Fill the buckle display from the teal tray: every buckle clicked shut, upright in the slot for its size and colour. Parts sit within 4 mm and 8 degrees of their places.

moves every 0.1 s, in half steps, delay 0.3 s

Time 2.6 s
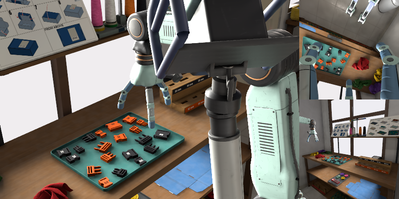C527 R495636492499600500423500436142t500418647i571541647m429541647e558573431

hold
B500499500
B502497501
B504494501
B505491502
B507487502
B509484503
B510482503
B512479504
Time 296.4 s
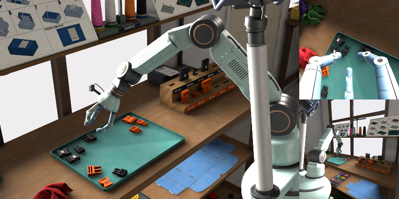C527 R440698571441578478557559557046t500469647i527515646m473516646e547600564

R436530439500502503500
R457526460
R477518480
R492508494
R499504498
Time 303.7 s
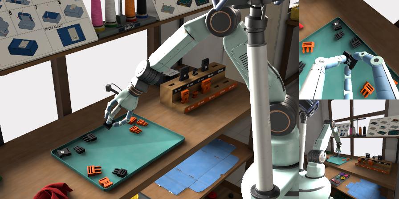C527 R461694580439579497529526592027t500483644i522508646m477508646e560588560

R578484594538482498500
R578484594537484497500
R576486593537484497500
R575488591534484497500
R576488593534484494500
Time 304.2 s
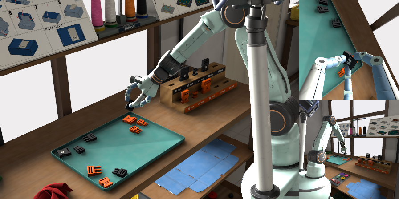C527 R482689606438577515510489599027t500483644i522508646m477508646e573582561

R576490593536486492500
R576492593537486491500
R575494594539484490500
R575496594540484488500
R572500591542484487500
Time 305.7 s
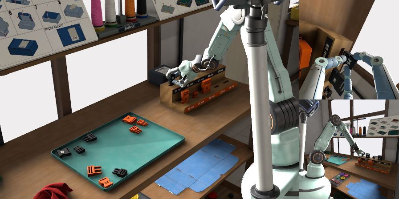C527 R527687662441560555466421551027t500483644i522508646m477508646e583584575

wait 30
R500504497504496499500
R500508494509494498500
R500510494510496496500
R500512497506498498500
R499512498497498497500
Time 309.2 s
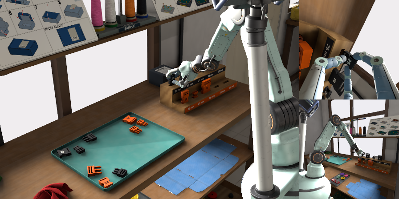C527 R527688661441559555465420548027t500483644i522508646m477508646e583584575

R499506498488498489500
R499502498481498482500
R498500501481500482500
R498500501485500486500i489498496m512498496
R500498500488500489500
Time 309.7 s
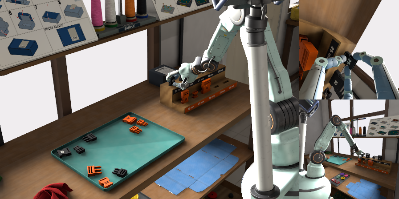C527 R527690661443564552459423549027t500483644i521508646m477508646e583584576

R500498500488500489500
R500500500488500489500
R500500500489500488500
R500500500488500486500
R498500501485500486500
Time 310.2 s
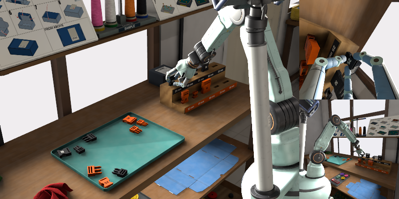C527 R526690661452576544450435558027t500483644i521508646m477508646e582584575

R498502501480500483500
R500502500477498477500
R500502500476500476500
R501504502479500479500
R501502502489500488500
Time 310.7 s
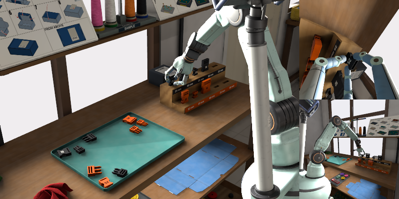C527 R526690661461586534443449564027t500483644i521508646m477508646e581585576

hold
R500500500
hold
hold
hold
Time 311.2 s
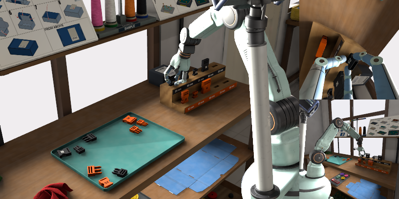C527 R526691661474594522437466570027t500483644i521508645m477508646e578589580

hold
hold
hold
hold
hold
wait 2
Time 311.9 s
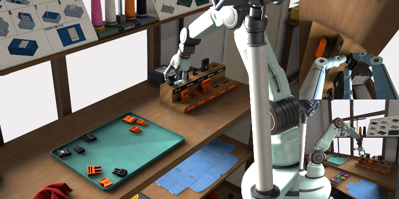C527 R526691661474594522437466570027t500483644i521508645m477508646e578589581

hold
hold
hold
hold
hold
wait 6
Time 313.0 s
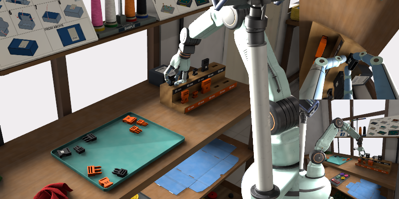C527 R526691661474594522437466570027t500483644i521507645m477508646e578589581

hold
hold
hold
hold
hold
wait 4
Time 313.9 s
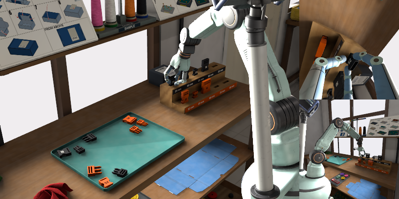C527 R526691661474594522437466570027t500483644i521507645m477508646e578589581

hold
hold
hold
hold
hold
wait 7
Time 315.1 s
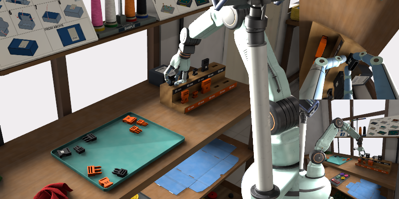C527 R526691661474594522437466570027t500483644i521507645m477508646e578589581

hold
hold
hold
hold
hold
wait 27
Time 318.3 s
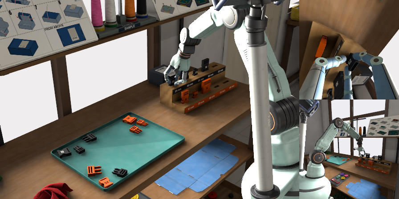C527 R526691661474594522437466570027t500483644i521507645m477508646e578589581

hold
hold
hold
hold
hold
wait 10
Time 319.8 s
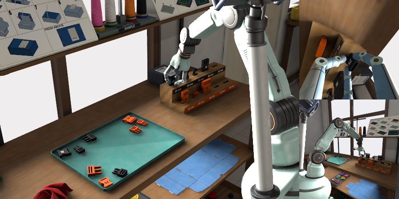C527 R526691661474594522437466570027t500483644i521507645m477508646e578589581

hold
hold
hold
hold
hold
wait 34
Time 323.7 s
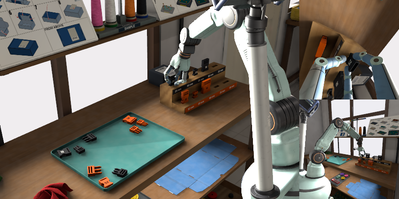C527 R526691661474594522437466570027t500483644i521507645m477508646e578589581

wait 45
Rm511497496
Rt500496501i494500498m507500498
Rt500490502i501504500m500504500
Rt500487503i505507501m496506501
Ri505507501m497506501
Ri504506501m497505500
Ri502502501m499502500
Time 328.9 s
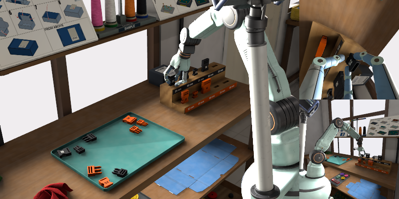C527 R526691661474594522437466570034t500476645i523510646m476511646e578589581

Rt500496501
R500498500i500499500
R500486500t500496501
R497472497t500496500
R488454486502494499500t500500499
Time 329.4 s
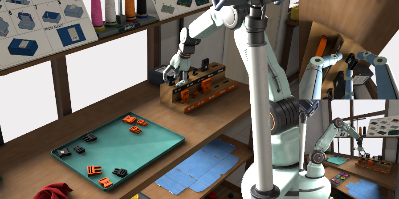C527 R526691661474594522437466570045t500471646i527516647m473516647e578589580

R473450473505484496500t500502499i498499499m501499499
R453470453510468494500t500506499i493497498m506496498
R437494438517454493500t500503500i498499500m502499500
R432504432520446490500i496498499m503498499
R434508431520444490500i501500501m499501501
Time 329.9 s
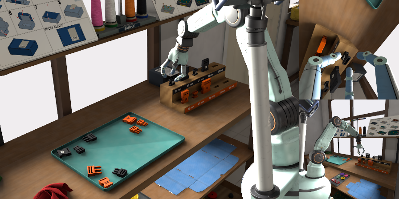C527 R522681657473594522430465563045t500469646i526515646m474515646e579586576

R431512430522444489500i501501501
R432514432522446489500
R432514432522444489500
R435514432522446489500
R434516431523446487500
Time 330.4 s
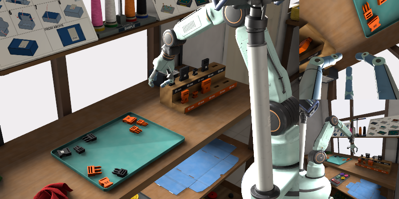C527 R504683638470592527407466513040t500471646i524514647m476514646e576583568

R434518431522446486500
R432518432524446485500
R432518432525446486500
R434518431525446486500
R434520431524448485500
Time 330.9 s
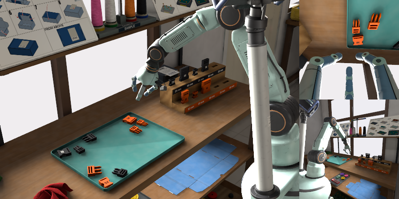C527 R487687621467590530409479464040t500471646i524514647m476514646e570584563

R432522432525448483500
R432522432526448485500
R436522434526448485500
R436522434527448482500
R433524433527448482500
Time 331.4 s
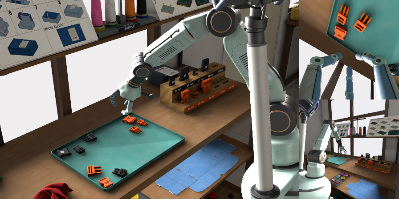C527 R467693600464587535442508419040t500471646i524514647m476514646e560588559

R433524433527450482500
R435524432528450481500
R435526432528450481500
R435528435528450481500
R436530436528450481500
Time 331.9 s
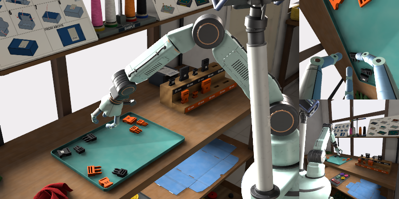C527 R449699581461584538490538408040t500471646i524514647m476514646e547596553

R441532440528452481500
R449530449528454481500
R465526464525460483500
R483520480519470488500
R493510492509484495500
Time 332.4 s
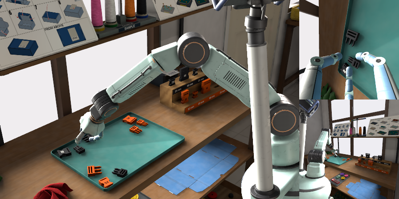C527 R432707563458580542539558428040t500471646i524514647m476514646e534609544

hold
hold
R500502503500500500500
R501506502
R503512503
R503514503
